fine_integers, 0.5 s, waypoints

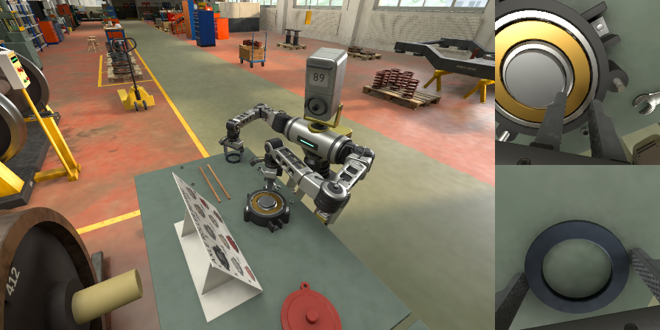R 226 -423 13, 0 0 -100, 28 -96 0, 110. L 324 -3 108, 1 0 -100, -79 -61 -1, 24. Base. Camera 888 539 774, -51 -64 -58, -78 62 0
22613,-42342,1318,31081,4407,43,10971,32355,-345,10842,-28198,13813,-130,2403,0,0,0

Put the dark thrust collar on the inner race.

22605,-42320,1323,31149,4200,-85,9671,37291,9847,11523,-31009,4607,-86,5682,-14,6,6
